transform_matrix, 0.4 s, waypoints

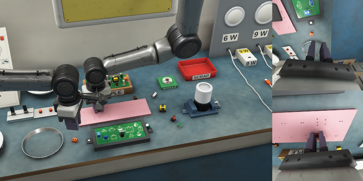R 132 56 843, 1 0 -100, -15 99 0, 12. L -30 151 939, 0 0 -100, -94 34 0, 17. Base. Camera -817 129 1703, 75 -17 -64, -23 -97 0
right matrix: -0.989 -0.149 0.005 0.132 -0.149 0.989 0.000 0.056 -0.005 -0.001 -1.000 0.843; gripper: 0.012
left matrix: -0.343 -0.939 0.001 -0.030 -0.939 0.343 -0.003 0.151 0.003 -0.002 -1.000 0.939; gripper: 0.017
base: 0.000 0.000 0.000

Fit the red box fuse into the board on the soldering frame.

right matrix: -0.989 -0.149 0.006 0.132 -0.149 0.989 0.000 0.056 -0.006 0.000 -1.000 0.846; gripper: 0.027
